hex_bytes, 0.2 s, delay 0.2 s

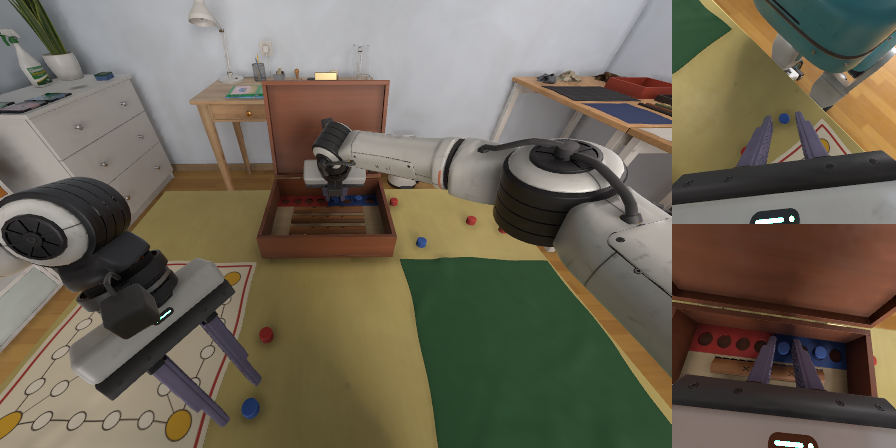R -3 401 562, 0 82 58, 100 -1 1, 28. L -127 370 95, 35 91 -24, -57 0 -82, 40. Base. Head 0 42. Camera 432, 0 67 74, 100 0 0

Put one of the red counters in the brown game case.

82F80C77A800800800C7A800800800800800800B0A800800800800800
